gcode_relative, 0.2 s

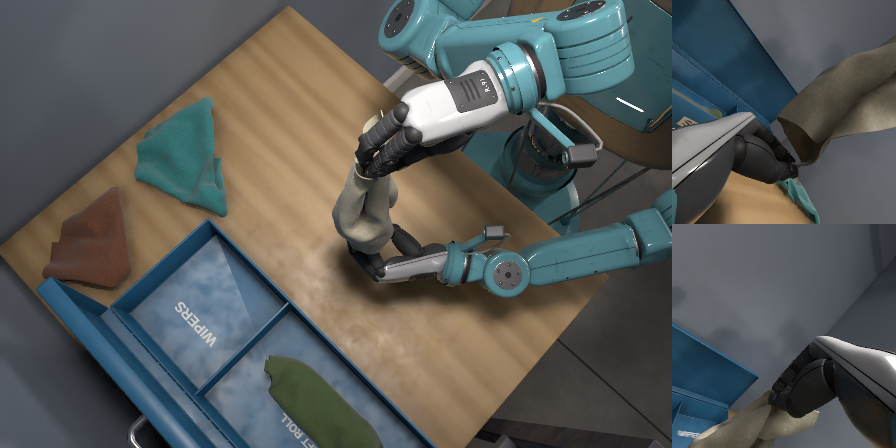R 532 -99 1255, 58 -29 -76, 69 -34 64, 0, tips 15 31 124, 18 45 123, 5 46 125. L 518 -120 1001, -4 -100 6, -100 4 -2, 0, tips 14 -36 126, 18 -49 125, 4 -49 126. Base. Camera 716 22 1773, -21 -20 -96, -70 72 1

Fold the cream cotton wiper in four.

T1 G91 G1 X-0.2 Y-14.3 Z-2.5 A0.7 B-0.1 C4.2 S0.0
T2 G91 G1 X-0.8 Y5.9 Z15.8 A2.6 B-2.6 C-5.2 S0.1
